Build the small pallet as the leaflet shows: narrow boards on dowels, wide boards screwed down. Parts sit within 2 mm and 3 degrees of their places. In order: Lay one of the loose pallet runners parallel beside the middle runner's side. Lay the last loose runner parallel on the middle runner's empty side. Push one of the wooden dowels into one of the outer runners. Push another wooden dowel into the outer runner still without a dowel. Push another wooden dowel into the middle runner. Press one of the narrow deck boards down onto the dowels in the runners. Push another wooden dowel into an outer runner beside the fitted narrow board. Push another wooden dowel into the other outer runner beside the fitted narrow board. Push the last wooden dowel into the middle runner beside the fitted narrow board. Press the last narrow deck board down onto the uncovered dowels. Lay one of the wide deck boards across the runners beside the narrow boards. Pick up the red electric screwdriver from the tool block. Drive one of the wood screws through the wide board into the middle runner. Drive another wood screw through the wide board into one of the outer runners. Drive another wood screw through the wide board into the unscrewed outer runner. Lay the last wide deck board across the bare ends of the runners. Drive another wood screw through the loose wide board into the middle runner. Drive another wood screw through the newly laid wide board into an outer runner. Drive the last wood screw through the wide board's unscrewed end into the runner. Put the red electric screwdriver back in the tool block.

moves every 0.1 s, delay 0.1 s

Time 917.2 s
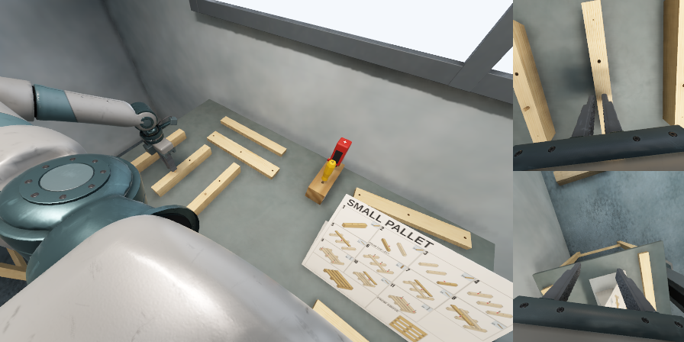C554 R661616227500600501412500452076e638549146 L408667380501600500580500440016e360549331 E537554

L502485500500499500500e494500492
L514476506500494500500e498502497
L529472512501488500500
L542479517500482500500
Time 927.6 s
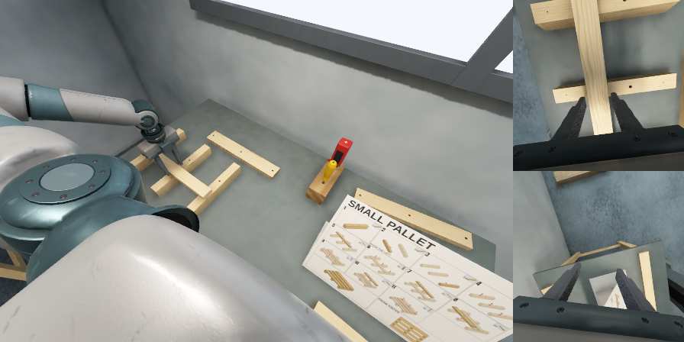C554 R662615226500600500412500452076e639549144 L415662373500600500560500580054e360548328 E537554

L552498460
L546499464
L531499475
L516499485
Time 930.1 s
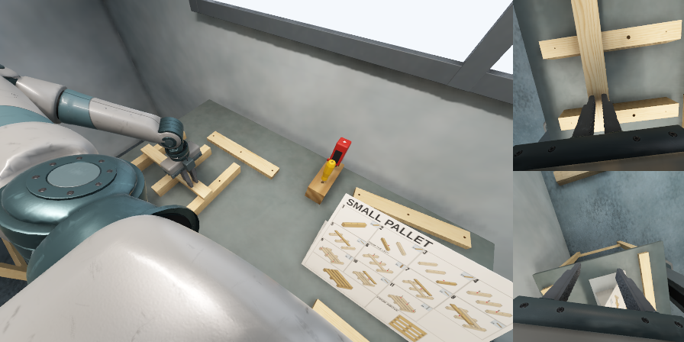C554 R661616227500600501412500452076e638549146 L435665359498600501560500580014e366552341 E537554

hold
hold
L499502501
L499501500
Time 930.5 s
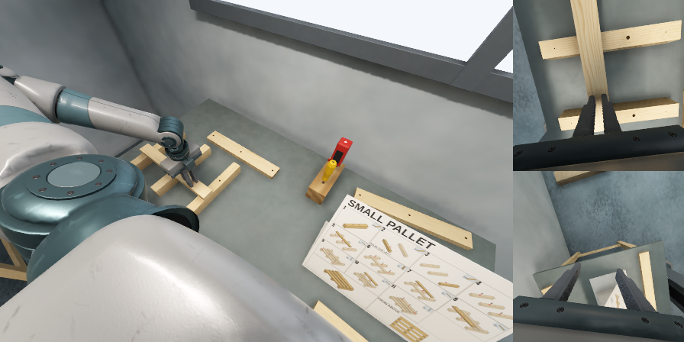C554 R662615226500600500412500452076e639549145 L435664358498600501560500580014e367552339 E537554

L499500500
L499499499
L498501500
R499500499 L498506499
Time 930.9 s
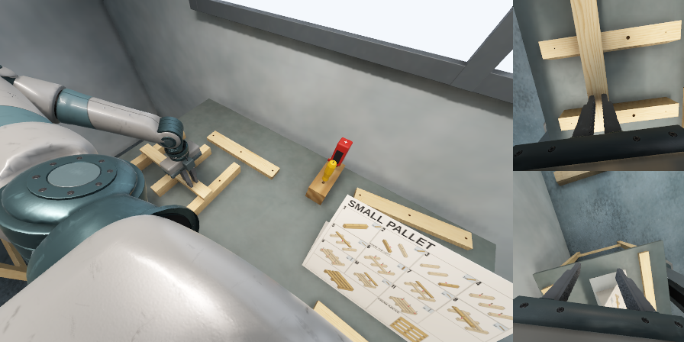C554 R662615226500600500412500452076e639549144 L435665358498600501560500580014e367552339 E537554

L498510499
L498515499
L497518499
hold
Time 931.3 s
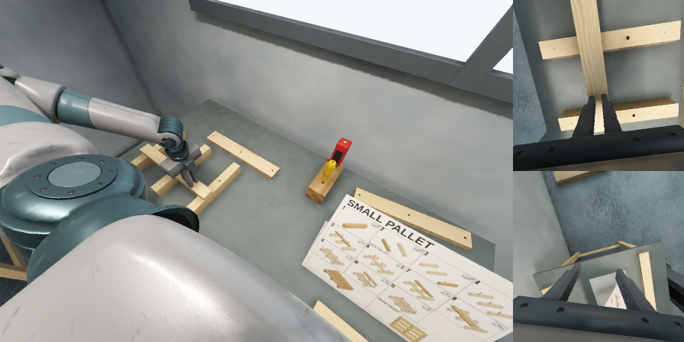C554 R661615227500600500412500452076e638549145 L435665359498600502560500580014e366552340 E537554

hold
hold
L498502499
L495489501
L482486511
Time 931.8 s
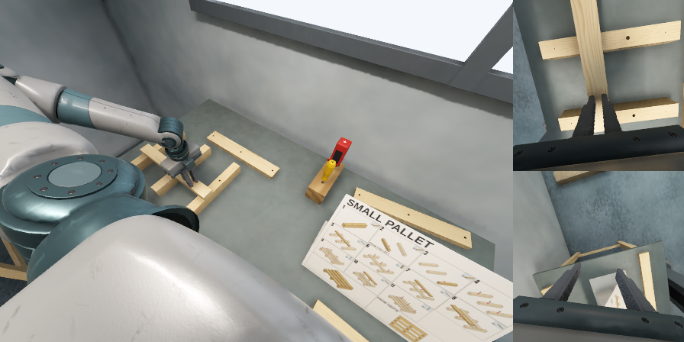C554 R661616227500600500412500452076e638549146 L435665359498600502560500580014e366552340 E537554

L468486523
L455491531
L449496536
L447498539e488493482
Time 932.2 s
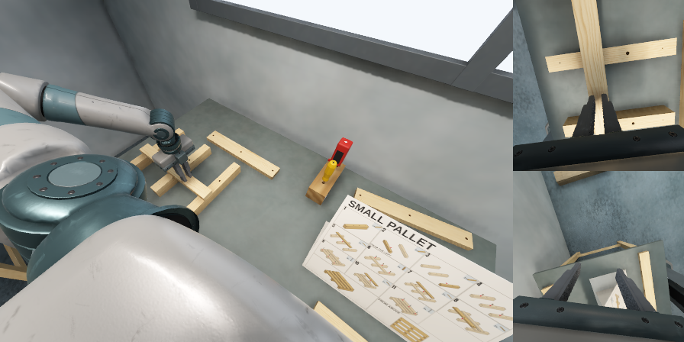C554 R661615226500600500412500452076e638549144 L427661364498600501560500580014e363549333 E537554

L447500541500500500500
L446500541
L446500540
L446499539
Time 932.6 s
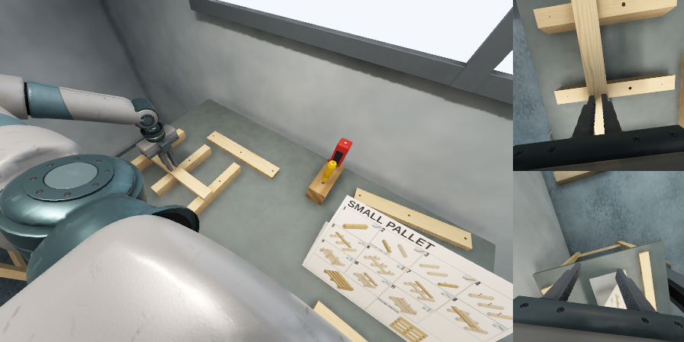C554 R662615226500600500412500452076e639549144 L412662375499600501560500580014e360547328 E537554

L447499538
L453499534
L461500529
L474505519
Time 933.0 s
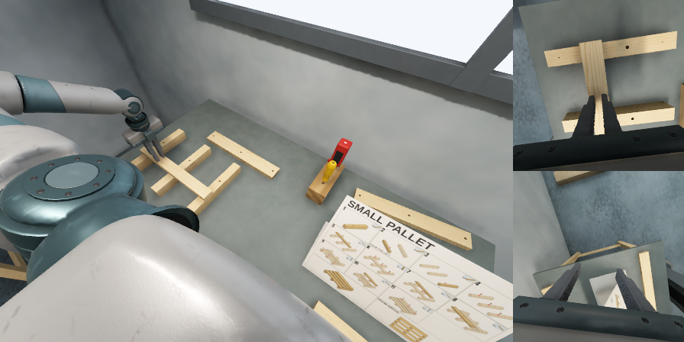C554 R662616226500600500412500452076e639549144 L393662389499600500560500580014e360547328 E537554

L486510510
L495514503
L498515500
L499518499
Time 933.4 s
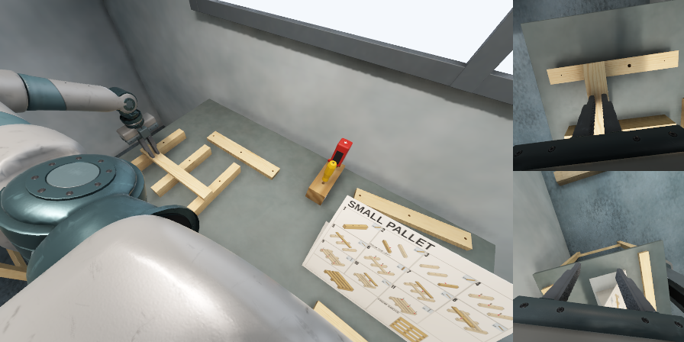C554 R662615226500600500412500452076e639549144 L387664394499600500560500580014e361547330 E537554

L499523499
L500522499
hold
hold
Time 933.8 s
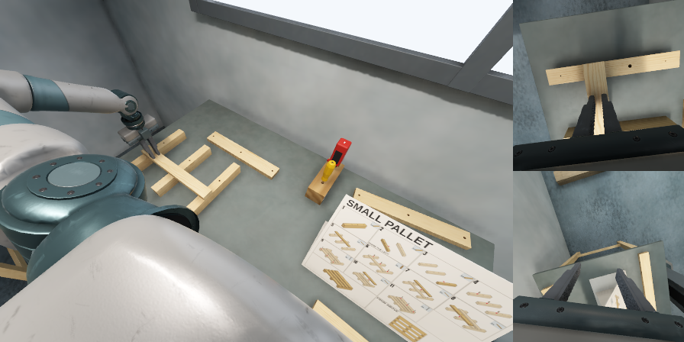C554 R661616227500600501412500452076e638549146 L386665396499600501560500580014e361548333 E537554

hold
L499503499e497503497
L501490497
L514487487
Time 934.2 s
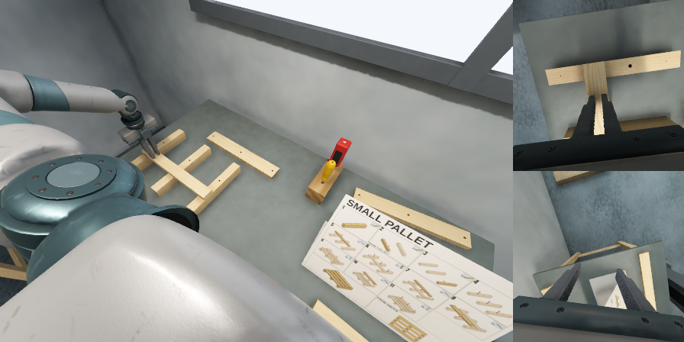C554 R661616227500600500412500452076e638549145 L386665395499600501560500580014e361548332 E537554

L531487475
L544490464
L551494459
L553497459
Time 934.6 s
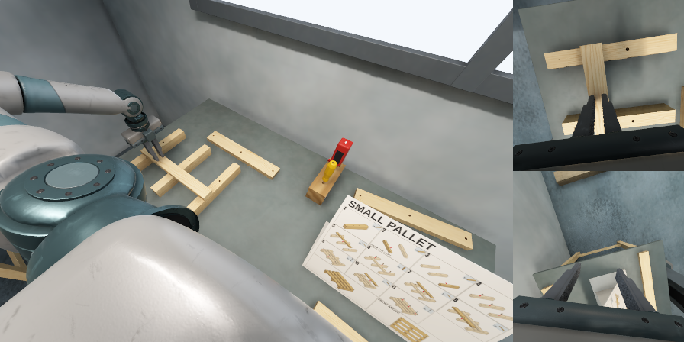C554 R662615226500600500412500452076e639549144 L394662389498600501560500580014e360547328 E537554

L553499459e502503504
L553500459e504505507
L553499459e505508510
L553499459
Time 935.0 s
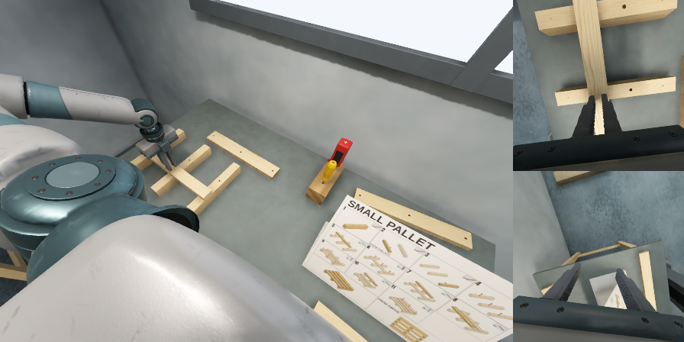C554 R662615226500600500412500452076e639549144 L411662376498600501560500580014e360547328 E537554

L552499459
L546499463
L539500469
L525505480
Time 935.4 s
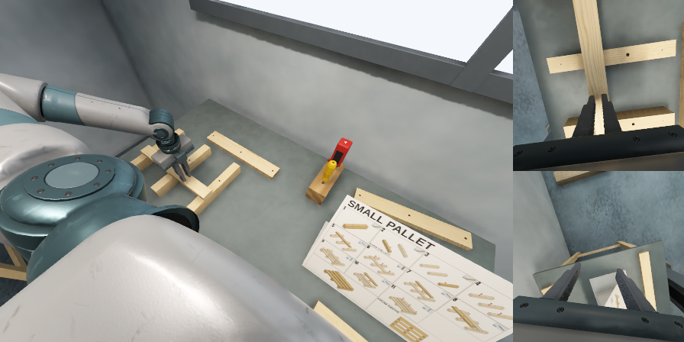C554 R662615226500600500412500452076e639549144 L428662363498600501560500580014e363549334 E537554

L513510489
L504514495
L501515498
L500516499
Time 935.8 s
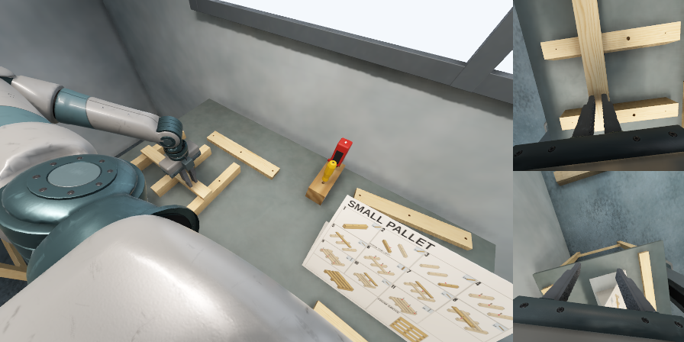C554 R661615226500600500412500452076e638549144 L434664358498600501560500580014e366552338 E537554

L499516499
hold
L499517499
hold
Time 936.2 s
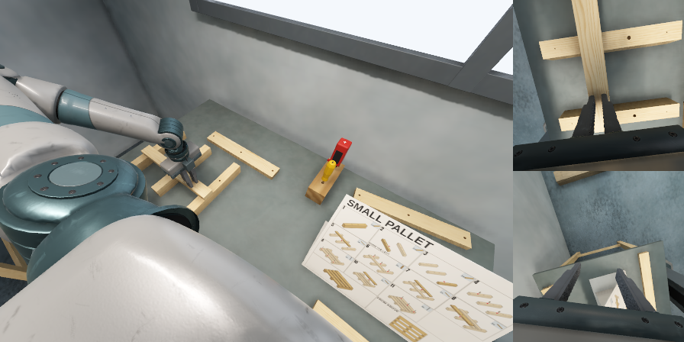C554 R662616227500600501412500452076e638549146 L434666359499600501560500580014e367552340 E537554

hold
L499499499
L501482499500501500500
L515471497500507500500
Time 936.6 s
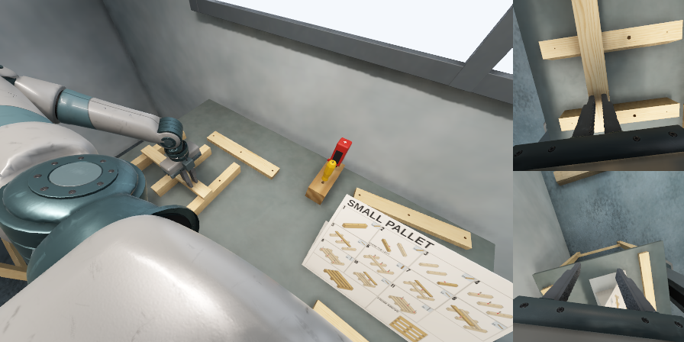C554 R661616227500600500412500452076e639549145 L434665359499600501560500580014e367552339 E537554

L531465494500514500500
L545471490500521500500
L553478489500524500500
L557484490500525500500
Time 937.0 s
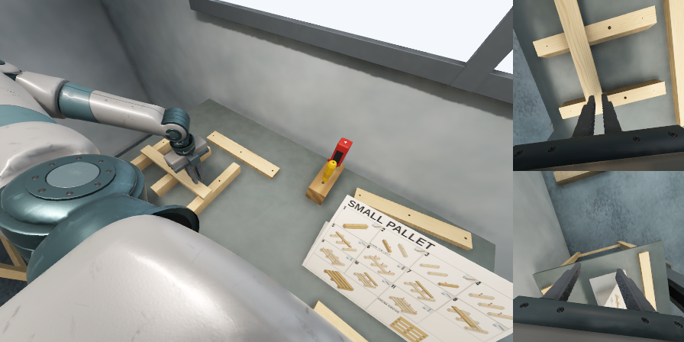C554 R662615226500600500412500452076e639549144 L442657357499600501569500572014e368552341 E537554

L558486490500526500500
L558487489500526499500e549514543
R499499499 L558486488500526499500e552512542
L558486488500526499500
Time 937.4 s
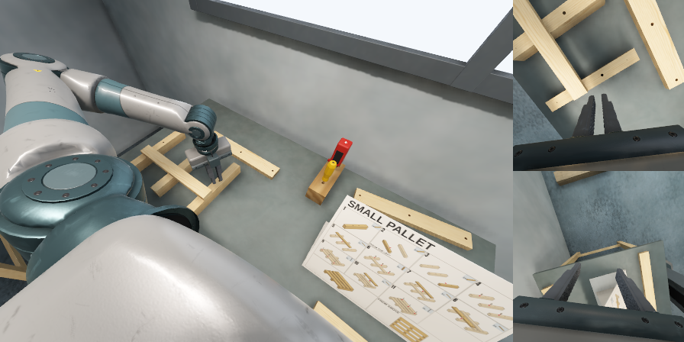C554 R661615226500600500412500452076e638549144 L463651353499600501589500547014e381558354 E537554

L558486488500526500500
L558486489500526500500
L558486489500526500500
L558486489500526499500e567502530
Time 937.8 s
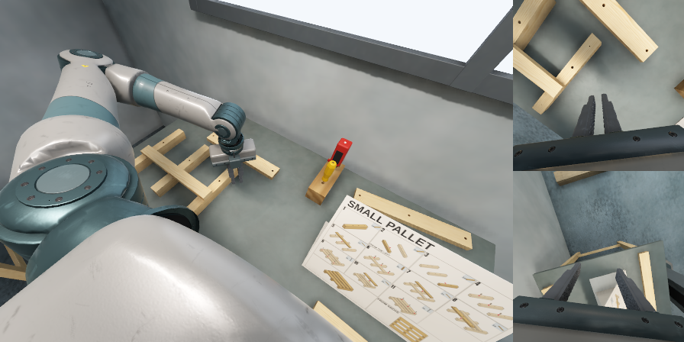C554 R661615226500600500412500452076e638549144 L482647350500600501598500519014e399562367 E537554

L558487489500526499500
L558486489500526499500
L558486489500526500500
L558486488500526500500
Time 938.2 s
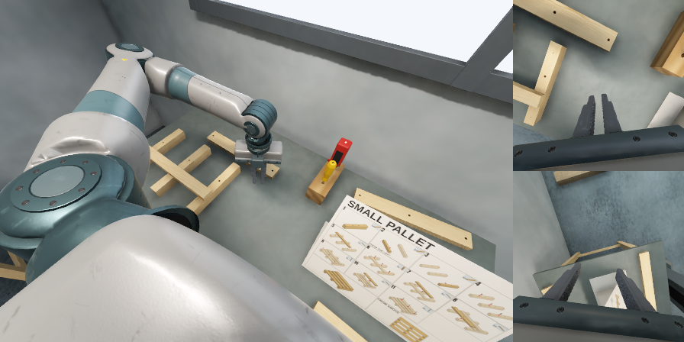C554 R661615226500600500412500452076e638549144 L501643346500600501599500490014e420562376 E537554

L558486488500525500500
L557487489500525500500
L557487489499526499500e565492504
L558486489499526499500
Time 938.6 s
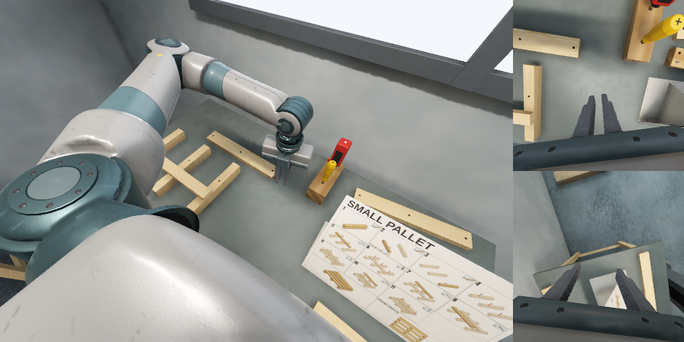C554 R661615226500600500412500452076e638549144 L520638343500600501592500462014e442561380 E537554

L558486489500526499500
L557486489500526499500
L557486489500526499500
L557486489500526500500
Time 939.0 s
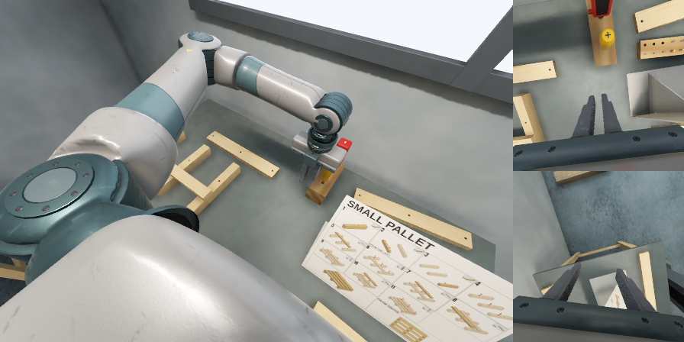C554 R661615226500600500412500452076e638549144 L539634339500600500577500437014e463558381 E537554

L557486489500526500500
L557486489500525499500
L557486489500525499500e554489484
L557486489500526499500
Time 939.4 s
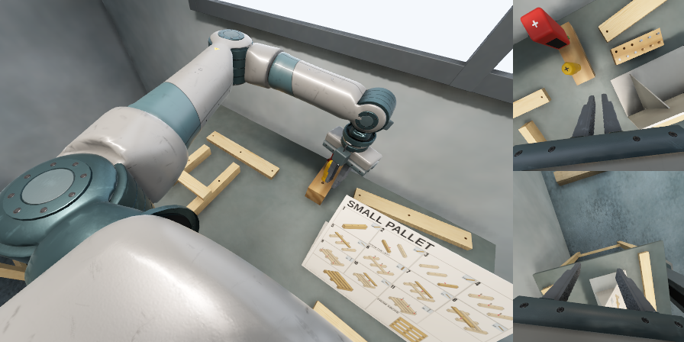C554 R661615226500600500412500452076e638549144 L556630336500600500559500419014e481556377 E537554

L557486489500526499500
L557486489500526499500
L556487489501526499500
L553491488501526499500
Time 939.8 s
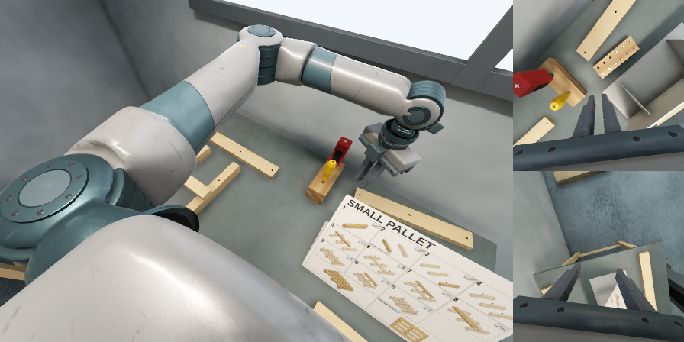C554 R661614226500600500412500452076e637549144 L577625333500600499530499405014e498552371 E537554

L550495488501526499500
L544503487500526499500
L538512486500526499500e536507474
L527525485500526499500
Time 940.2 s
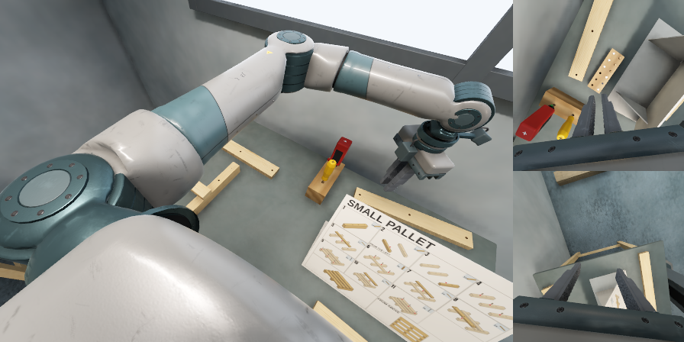C554 R661615226500600500412500452076e637549144 L593624329500600499501499400014e513551363 E537554

L518538484501526499500
L510549482501525499500
L506554482501525499500
L505555481500526499500
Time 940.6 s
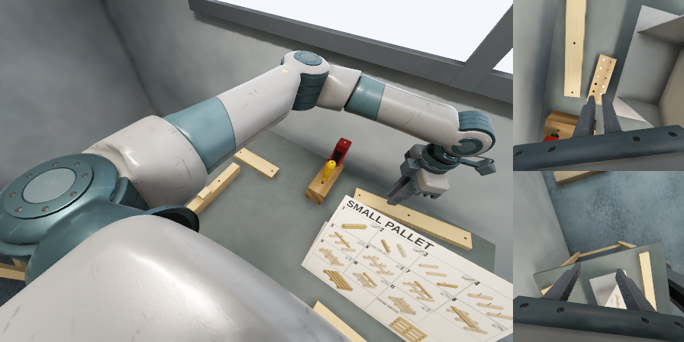C554 R661616226500600500412500452076e637549144 L599638324500600500472500404014e520558356 E537554

L504555481500526499500e512533483
L504551482500524499500e511530483
L503544485500520499500e511524484
L501530490500513499500
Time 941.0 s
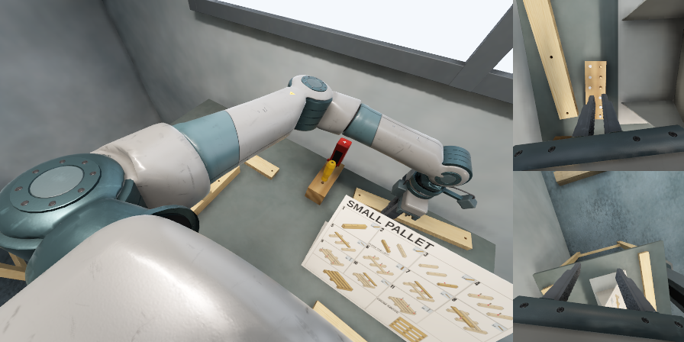C554 R661616226500600500412500452076e637549144 L601653318500600500449500414014e524569351 E537554

L499515494500507500500
L499505498
hold
hold
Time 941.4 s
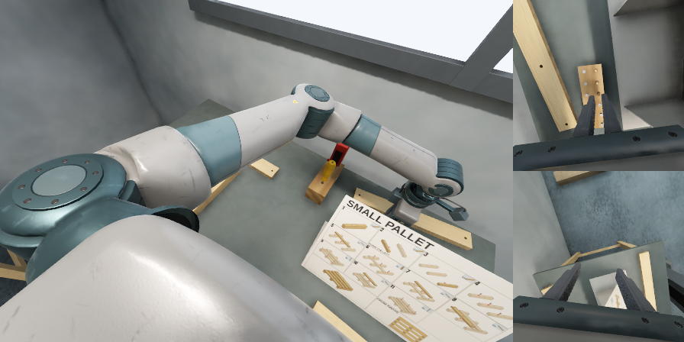C554 R661615226500600500412500452076e637549144 L602661316500600500439500420014e525573349 E537554

hold
hold
hold
L497498500
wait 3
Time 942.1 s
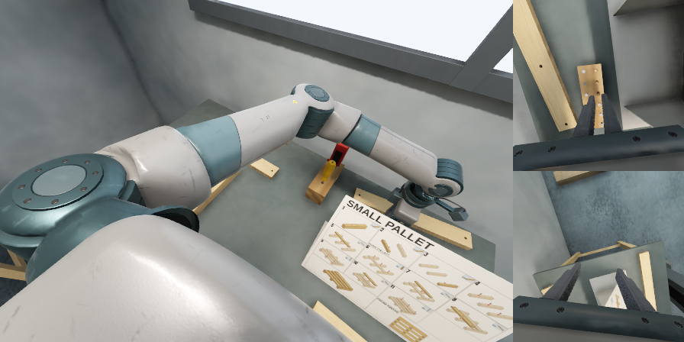C554 R661615226500600500412500452076e637549144 L601661316500600500439500420014e525573349 E537554

hold
L499511500
L500523501
L500531500
L500530500
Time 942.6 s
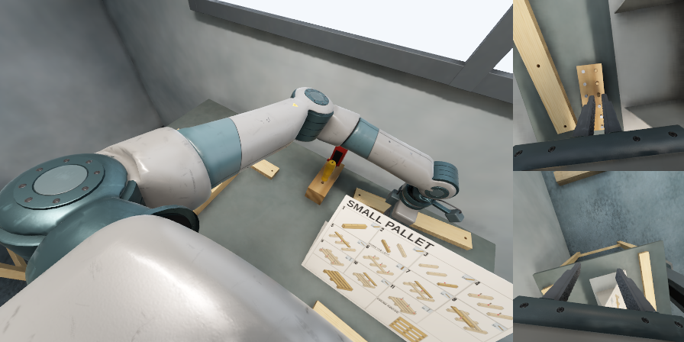C554 R661615226500600500412500452076e637549144 L602665316500600500440500420014e525575348 E537554

L500520499
hold
L499503500
hold
